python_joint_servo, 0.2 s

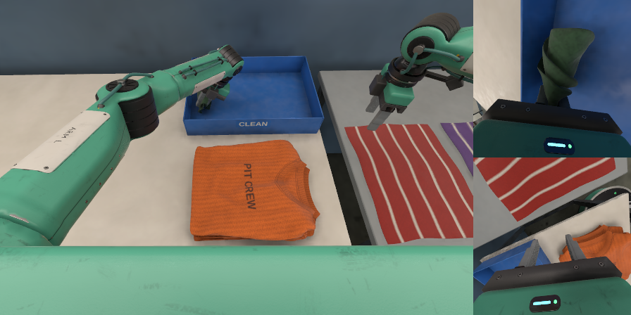R joints 97 65 -101 110 -89 84 -31, 536 -359 218, -1 0 -100, -97 25 1, 55. L joints 73 -2 -92 32 57 -94 39, 755 129 53, -1 52 -85, 1 -85 -52, 13. Torso joints 689. Base. Head 0 57. Camera 126 -3 666, 54 0 -84, 0 -100 0
right.servo_j([1.688, 1.129, -1.768, 1.919, -1.552, 1.467, -0.538])
right.gripper.move(0.055)
left.servo_j([1.273, -0.037, -1.600, 0.565, 0.988, -1.649, 0.678])
left.gripper.move(0.013)
torso.move(0.689)
base.move(0.000, 0.000, 0.000)
head.move(-0.002, 1.000)

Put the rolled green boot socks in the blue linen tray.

left.servo_j([1.260, -0.067, -1.601, 0.514, 0.980, -1.628, 0.669])
left.gripper.move(0.009)
